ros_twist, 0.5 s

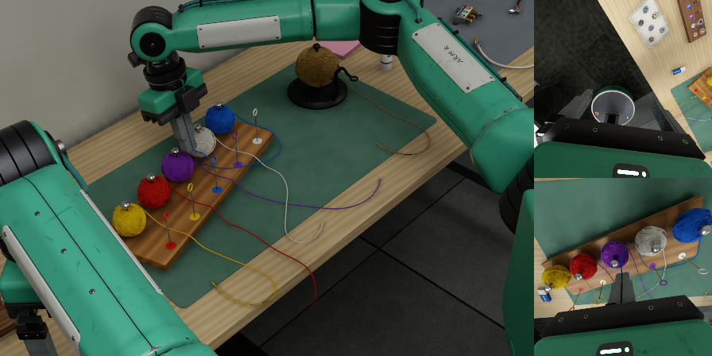R 592 -566 905, -15 11 -98, -62 -79 1, 1. L 650 -16 1110, 0 0 -100, 0 -100 0, 110. Camera 395 514 1763, 4 -75 -66, -100 -1 -5

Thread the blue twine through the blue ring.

right_twist: {linear: {x: 0.010, y: -0.021, z: 0.001}, angular: {x: 0.00, y: 0.00, z: 0.00}}
right_gripper: {position: 0.003}
left_twist: {linear: {x: 0.000, y: 0.000, z: 0.000}, angular: {x: 0.00, y: 0.00, z: 0.00}}
left_gripper: {position: 0.110}
